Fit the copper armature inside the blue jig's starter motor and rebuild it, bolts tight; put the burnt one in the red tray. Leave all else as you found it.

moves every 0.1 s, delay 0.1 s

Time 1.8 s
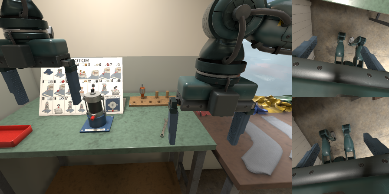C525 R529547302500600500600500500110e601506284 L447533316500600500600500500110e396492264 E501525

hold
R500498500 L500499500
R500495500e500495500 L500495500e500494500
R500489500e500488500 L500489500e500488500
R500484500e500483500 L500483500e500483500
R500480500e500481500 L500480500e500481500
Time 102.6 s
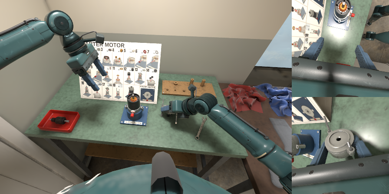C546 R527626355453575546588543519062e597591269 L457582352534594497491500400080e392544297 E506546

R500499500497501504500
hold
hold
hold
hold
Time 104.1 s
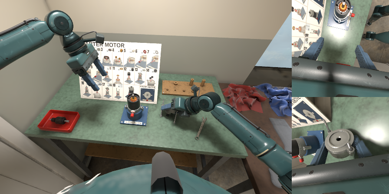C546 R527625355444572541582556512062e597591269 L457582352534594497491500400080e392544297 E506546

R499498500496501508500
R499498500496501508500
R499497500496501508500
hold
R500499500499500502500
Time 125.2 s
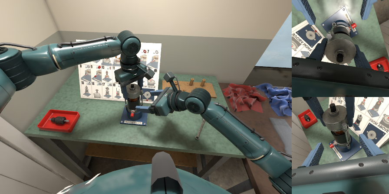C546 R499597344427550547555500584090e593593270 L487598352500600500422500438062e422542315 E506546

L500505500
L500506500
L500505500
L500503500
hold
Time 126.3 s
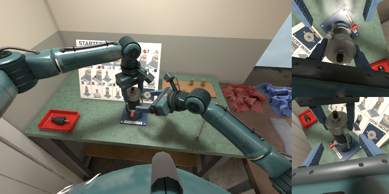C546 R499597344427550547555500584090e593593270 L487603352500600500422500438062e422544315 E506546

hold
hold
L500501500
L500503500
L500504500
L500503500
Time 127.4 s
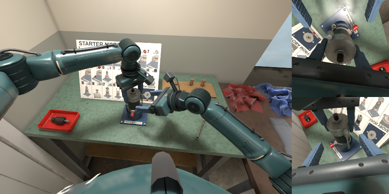C546 R499597344427550547555500584090e593593270 L487604352500600501422501438062e422545315 E506546

L500500500499501501510
L500500500499501501508
L500500500500500500500
hold
hold
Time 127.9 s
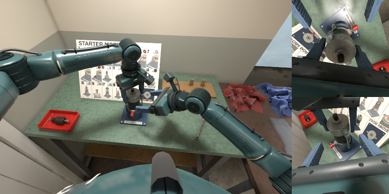C546 R499597344427550547555500584090e593593270 L487604352500600500421500438070e422545315 E506546

hold
R506496499499495493485 L500489500500500500507
R511492499497490486479 L499478499
R511491502496488483500 L498471500500499500500
R508493505495488483487 L496471500499496500492
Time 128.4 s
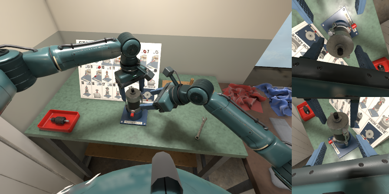C546 R502595344431561539546496589071e594588275 L487598352500600501422500438077e422543315 E506546

R506493508495488484500 L494481500499487498500e492488498
R506493510495488484494 L492493500499479497491e490495497
R505493510496488483500 L490500500498475496500
R504494509496487483493 L490502500498474496493
R502495508496488483500 L489502501498474496500
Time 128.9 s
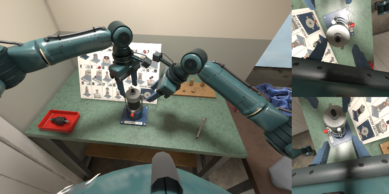C546 R505591349449584517520492598049e587570293 L482592352506600499450502413055e416540313 E506546

R500496506496488484496 L489502501498474496492
R495498505496488484500 L489503501498475496500
R491499504496489484495 L489503500499476496493
R489500502496490485500 L489502500499478497500
R489501501497491488500 L491501501499480497500e490499495
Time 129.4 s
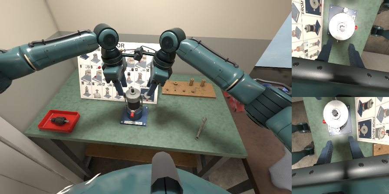C546 R503590351472596503499496600040e575559302 L477593352513599500490502400040e409543310 E506546

R491501501498494491500 L494501501499485498500
R494501500499496494500 L496500500499491498500
R497500500500498497500 L498500500499496499500
L500500500500499500500
R500500500500500500500
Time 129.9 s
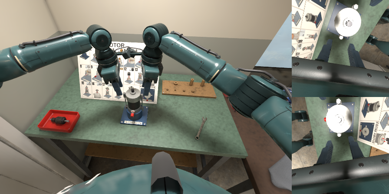C546 R499591351485599499490500599040e564554305 L474593353516599501510500401040e405543307 E506546

hold
hold
hold
R500501500
hold
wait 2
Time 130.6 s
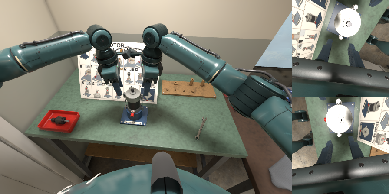C546 R499591351484599498490500599040e564554305 L474593353516599502510500400040e405543307 E506546

R498505500500491500485 L501504500500491500485
R497509501500483500475 L503507499500483500475
R497510501500483500500 L503508499500482500500
R498509500500486500500 L503508500500486500500
R499509499500492500500 L502508499500492500500
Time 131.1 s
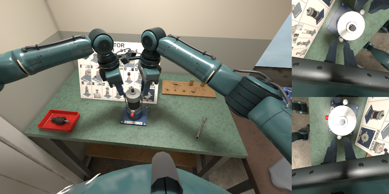C546 R498594352485599495469500595015e562554305 L475596352515599505531500405015e405544307 E506546

R500508500 L500508500
R500505500
R500502500500500500485 L500502500500500500485
hold
hold
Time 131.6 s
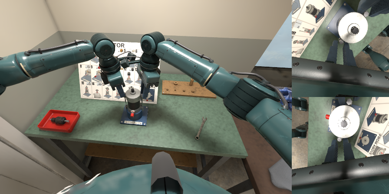C546 R498597352486599495464500593011e561555305 L475599352514599506536500407011e406545307 E506546

hold
R500500500500503500500 L501499501500503500500
R500500499500518500500 L501500502500518500500
R500500498500533500500e510505498 L501500503500534500500
R500500497500540500500 L501500503500541499500
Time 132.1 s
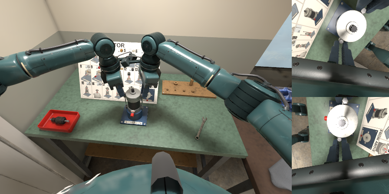C546 R498597351485599497482500598009e562556305 L475599353515599503518500402009e406545308 E506546

R499500497500541500500 L502499503500542499500e510497506
R499500497500542500500 L502499503500542500500
R499500497500536500510 L502499502500536500510
R499500500500505500506 L502499500500506499506
R500500502500472500500 L500499498500473499500
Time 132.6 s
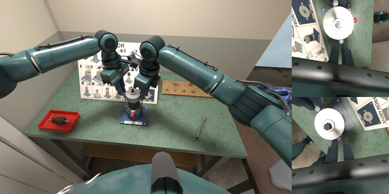C546 R498598350486599507543500590018e565560303 L476599354514599493457500410009e411545310 E506546

R501500503500457500500 L500500496500456500500e488499494
R501500503500454501500 L500500496500453500500e490498495
R501500504499453501500 L500500497500453500500e491499495
R500500503500460500494 L500500497500460500494
R500500500500494500500 L500500499500494500500
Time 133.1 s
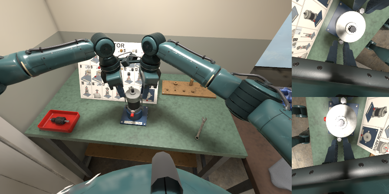C546 R498597352485599494465500594010e561555305 L476598352514599506535500406010e406545307 E506546

R499500497500530500495 L499500502500531500495
R499500496501548499495 L500500504499548500495
R499500496501551499495e510508497 L500500504499551500495
R498500497500552500500e506506498 L501500504500551499500e513497507
R498500498500545501510 L502500503500544499510e513497507
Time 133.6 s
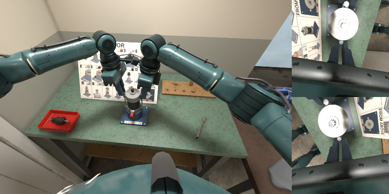C546 R498597350486599505531500595009e565558304 L475598354514599495468500405009e409545309 E506546

R499500500500509501500 L501500500500509500500
R501500502500471500500 L499500498500471500505
R502500504500452500500 L498501497501452500500
R500500504500449501500 L499501496501449500500e488499494
R500500504500449501500 L500500496500449500500e490496495
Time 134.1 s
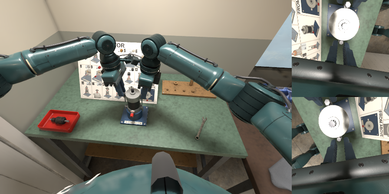C546 R498597351485599501509500600019e565558304 L475599353515599499491500400015e408545309 E506546

R499499503500456500490 L500499497500456500493
R500500500500491500500 L500500500500491500500
R500500497500529500485 L499500502499529500495
R501500497501548500500 L500500503499548500495
R499500496500552499500 L501500504500551500500
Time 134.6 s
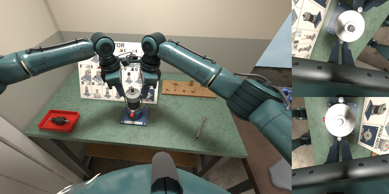C546 R498597351484599501503500600008e564557304 L475598353515599499497500400009e407545308 E506546

R498500496500552499500 L502500504500551500500
R498500497500544500500e502505498 L502500503500545499510e513497507
R499500500500508501510 L501500501500509499500
R500500503500471501506 L499500498501470500504
R501501504499453500500 L498500497501452500500
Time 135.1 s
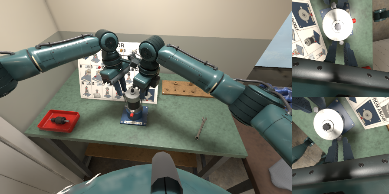C546 R498597350486599507545500589015e565559303 L476598354514599493455500411017e411544310 E506546

R501500503499449500500 L499500497500449500500e487499493
R500500503500449501500 L500501496500449500500
R500500503500456501494 L501500496500456500493
R500500501500491500500 L500500499500491500500
R500500498501529500495 L500500502499530500495
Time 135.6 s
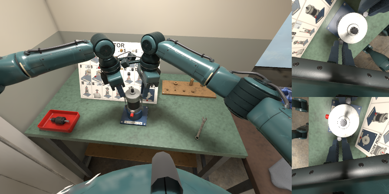C546 R498597351486599495469501595010e562555305 L476599352515599505531501405009e406545307 E506546

R500500497501547500495e513508497 L500500504499548500495
R499500496500551500500 L501500504500551500500
R498500496500551500500 L502500504500551500500e513496507
R498500497500544500510 L502500503500544499510
R499500500500509500500 L501500501500509500500
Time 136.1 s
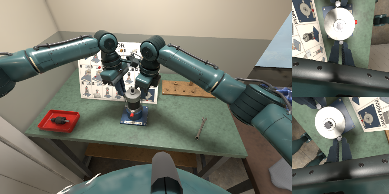C546 R498597350486599508548499588009e566559303 L476599354513599492452500412009e410544310 E506546

R501500502499471500500 L498500498500470500500
R502500503499453500500 L498500496500452500500
R500500504500449501500 L499500496500449500500e488498494
R500500504500448501500 L500500497500449500500
R500500503500456501490 L501500497500456500490
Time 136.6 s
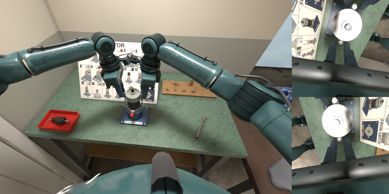C546 R498597351484599499490500600018e564557304 L475598353515599501510500401019e407544308 E506546

R500500500500491500500 L500500499500491500500
R500500498500529499483e509503498 L499500502500529500485
R500500497500548499500 L500500504500548500500
R499500496501551500500 L501500504500551500500
R498500496501551500500 L502500504500551500500
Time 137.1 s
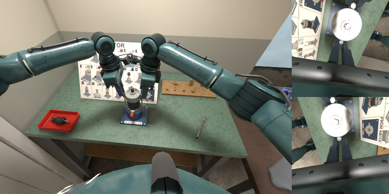C546 R498597351485599502513500599009e564556304 L475599353515599498487500401009e407545308 E506546

R498500497500544500500 L502500503500544500510e513495507
R499500500500509500510 L501500501500509500500
R500500503500470501506 L499500499500470500500
R501500504499452501500 L498500496500452500500
R501500504499449500500 L499500496501449500500
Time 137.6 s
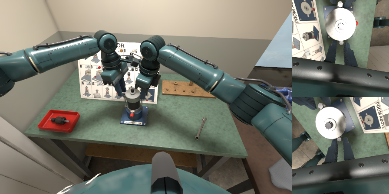C546 R498597350485599504528500596015e566558303 L476599354515599495472500404019e410544310 E506546

R500500503500449500500 L500500496501449500500
R499499503500456501494 L501500497500455500490e494497497
R500500501500489500500 L500500500499489500500
R500500498501525500495e510502499 L500500502499526500481
R500500497501543500495 L500500503500543500500
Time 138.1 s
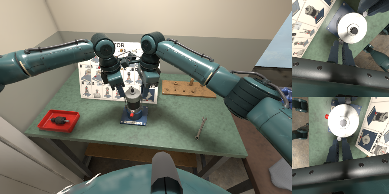C546 R498597351485599497481500598009e563555305 L475599353515599503518500402009e406544308 E506546

R500500496500547500500 L500500503500547500500
R499500497500547500500 L501500503500547499500
R498500497500544500500 L501500503500544499500
R498500498500527500500 L501500502500527500500
R499500499500510500500
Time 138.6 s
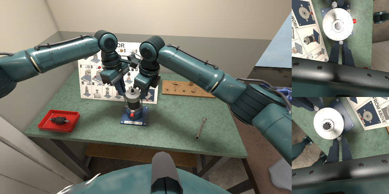C546 R498597350487599509552500585009e566559303 L476599354514599492448500415009e411545310 E506546

L500500501500501500500
hold
hold
R500500502500480500510 L499500499500481500510e493496497
R500500504499461501506 L498500498500461500506
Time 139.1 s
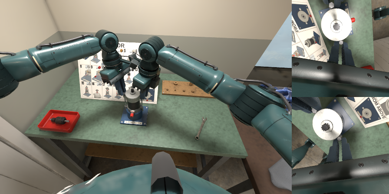C546 R498597350487599508552500585010e566559303 L476599354513599492448500415009e412545311 E506546

R500500504499454501500 L498500497500454501500
R500500504500453501500 L499500496500453501500
R500500504500453500500 L501500496500453500500
R500500503500460500494 L501500497500460500494
R500500500500494500500 L500500500500494500500
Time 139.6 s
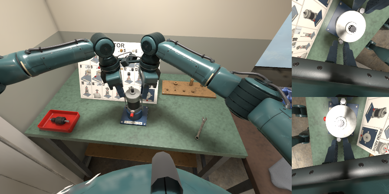C546 R498597352485599494465500594011e561554305 L475599352514599505535500406010e406545307 E506546

R501500498501531500495e512504498 L499500503500531500495e502497503
R501500497501548500495 L500500504500548500495
R500500496500551499495 L501500504500551500500
R499500496500552499500 L502500504500552500500
R498500497500545500510 L502500503500544499510
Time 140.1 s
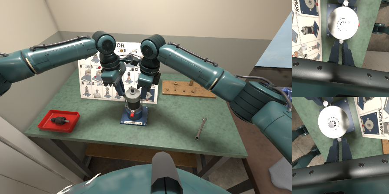C546 R498597350486599505531500595009e565557304 L475599354514599495469500405009e408544309 E506546

R499500499500509501500 L501500500500509499500
R501500502499470500500 L499500498500471500504e491497496
R502500504499452500500 L498500497500452501500
R500500503500449501500 L499500496500449500500
R500500503500449501500 L500501496500448500500
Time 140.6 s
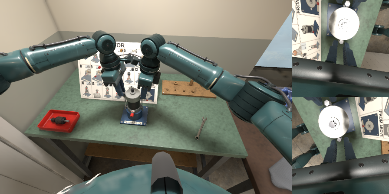C546 R498597351485599501509500600019e565557304 L475598353515599499491500400015e408544309 E506546

R499500503500455500490 L501500497500455500493
R500500501500491500500 L500500500500491500500
R501500498500529500485e511503499 L500500502500530500495e504497501
R501500497501548500500 L500500504500548500495
R500500497501551499500 L501500504500551500500
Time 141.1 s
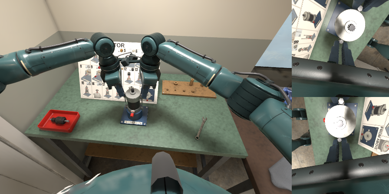C546 R498597351484599499493500600009e563555305 L475599353515599501506500400009e406544308 E506546

R499500496500552500500 L502500504500551500500
R499500497500545500510 L502500503500544500510
R500500499500509500500 L501500500500509500500e502498501
R501500501499470501500 L499500498500471500500
R501500504499452501500 L498500497500452500500
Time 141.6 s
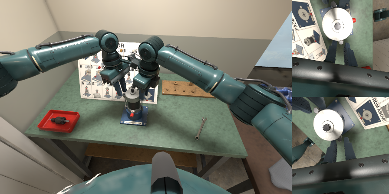C546 R498598350486599506537500593019e566558304 L475599354514599494463500407019e410544310 E506546

R500500504500449501500 L499500496501448500500e485499492
R499500503500449500500 L500500496501449500500e490497495
R499500503500455500490 L500500497500456500490
R500500501500491500500 L500500500500491500500
R501500498500530500487 L500500502499529500483
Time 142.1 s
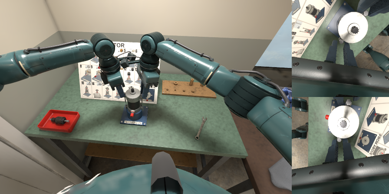C546 R498597352486599494464500593010e561554305 L475599352514599506536500407012e406544307 E506546

R501500497501548500500e515507497 L500500504499548500500
R500500497501551500500 L501500504500552499500
R499500496500551499500 L502500504500551499500
R499500497500544500510 L502500503500544500500e512497506
R499500499500509500500 L501500500500509500510
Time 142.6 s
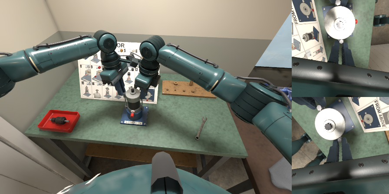C546 R498598350487599508548499588009e566558304 L475599354514599492452500412009e410544310 E506546

R501500501499471500506 L500500497500470500506
R501499503499452500500 L499500496501452500500
R500500504499449501500 L499500497501449500500
R500500504499449501500 L500500497500449500500e489497494
R500500503500455501493 L500500497500455500494
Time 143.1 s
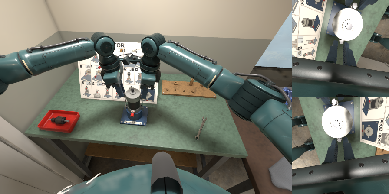C546 R498597351484599498491500600015e564556304 L475599353515599502510500400015e407544308 E506546

R500500501501491500500 L500500499500491500500
R500500498501529499495e509503499 L500500502499530500495
R500500497501548500495 L500500504499548500495
R499500497500551500500 L501500504500551499495
R498500496500551500500 L502500504500551499500
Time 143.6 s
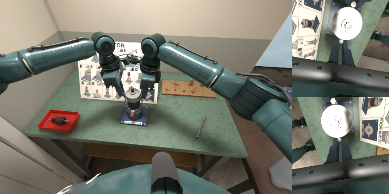C546 R498598351485599502513500599009e565555304 L475599353515599498487500401009e407544308 E506546

R498500497500544500510 L503500503500544500510e515497508
R499500499500509500500 L501500500500509500500
R501500502500471500500 L499500498500471500500
R501500503500452501500 L498500497501452500500
R500500503499449501500 L499500496501448500500e488498494
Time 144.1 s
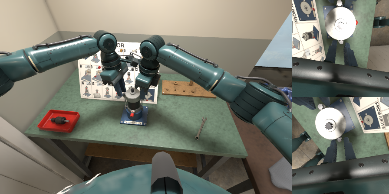C546 R498597351484599503518500598019e565557304 L475599354515599497481500402019e408544309 E506546

R500500504499449500500 L500500496500449500500e489497494
R500500504500455500490 L500500497500456500490e494497497
R500500501501491500500 L500500499500491500500
R500500497501530500482 L500500502500529500483
R501500497501548500500e514508497 L500500504499548500500
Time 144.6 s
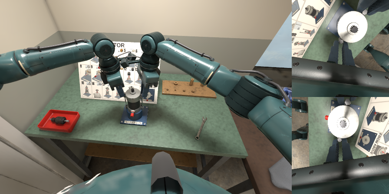C546 R498597351485599498485500599009e563555305 L475599353515599503516500401009e406543308 E506546

R500500497500551500500 L501500504499552500500
R499500496500551500500 L502500504500551499500
R499500497500544500500 L503500503500544499500
R499500499500509500510 L501500500500509500510
R501500502500471500506 L500500497501470500506e491498496
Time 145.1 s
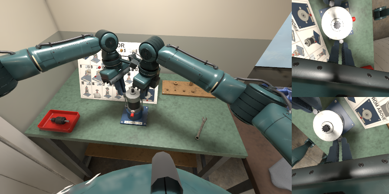C546 R498598350487599509555500583010e566558303 L475599354513599491445500417009e412544310 E506546

R501500503499452500500 L499500496501452500500
R500500503499449500500 L498500497500449500500
R500500504500449501500 L499500497500449500500
R500500504500455501494 L501500497500455500494e494497497
R500500501500489500500e497494502 L501500499500489500500
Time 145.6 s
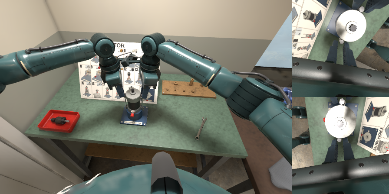C546 R498598352485599495472500596011e563555305 L475599352515599504527500404011e406544308 E506546

R500500499501526500495 L500500502500526500495
R500500497501543500495 L501500504499544499500
R499500496500546500500 L504500504499547499500
R499500497500540500500 L504500503500540499500
R499500498500521500500 L504499501500522499500
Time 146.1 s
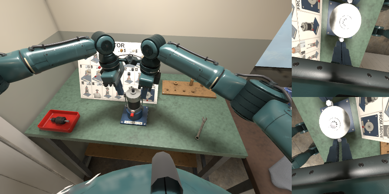C546 R498598350485599504523500597009e566556304 L474599354514599496478500402000e408544309 E506546

L504499499500508499500
R499500500500501501500
hold
hold
R500500500500500500500 L500500500500500500500
hold
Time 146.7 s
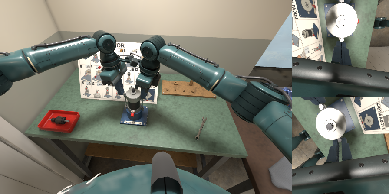C546 R498598350486599506534500594009e566557304 L475599354514599495467500406000e409544309 E506546

hold
R501500500
hold
R501500500500500500510 L501500500500500500509
R502500500500500500504 L500500500
R503500500500500500506 L499500500500500500514
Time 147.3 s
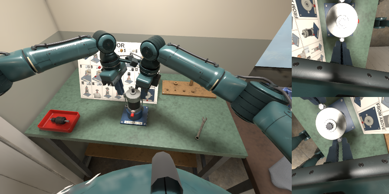C546 R498598350486599506535499594019e566557304 L474599354513599495467500406008e409544309 E506546

R502500499 L498500500
R501499499500499500511 L497499500500500500511
R502493500500498500500 L498493500500499500500
R502488501500495500515 L500488500500495499515
R501488501500489500500 L502489499500489499500
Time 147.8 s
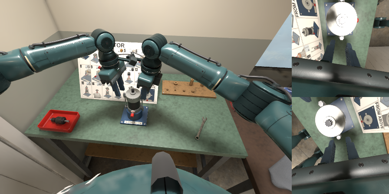C546 R499596350486599506532499595032e567557304 L474597354514599496468500405031e409543309 E506546

R501492501499484501500 L502492498499485499500
R501495501499486501500 L502494499500487499500
R501496501500491500500 L502497500500491499500
L501499500
R500499500500499500500
